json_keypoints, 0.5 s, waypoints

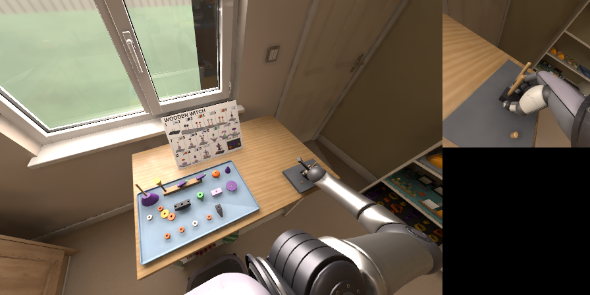R 326 -612 40, 37 -1 -93, -2 -100 0, 22, tips 13 21 104, 20 56 105, 6 56 105, -9 35 47. Base. Head -23 49. Camera 121 -34 719, 61 -26 -75, -40 -92 0
{"arm": {"points": [281.0, -610.6, 151.1, 326.1, -590.9, 39.6, 325.2, -633.0, 39.8], "thumb": [13.1, 21.0, 104.5], "index": [19.9, 55.8, 105.1], "middle": [5.7, 55.7, 105.3], "ring": [-8.7, 35.5, 47.4]}, "base": [0.0, 0.0, 0.000], "head": [-0.408, 0.849]}

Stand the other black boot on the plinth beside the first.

{"arm": {"points": [253.1, -595.7, 184.7, 298.3, -571.8, 73.2, 297.2, -622.3, 73.4], "thumb": [13.1, 17.6, 104.5], "index": [19.9, 60.3, 105.1], "middle": [5.6, 60.5, 105.3], "ring": [-8.8, 34.2, 51.9]}, "base": [-0.1, 0.0, 0.000], "head": [-0.409, 0.849]}
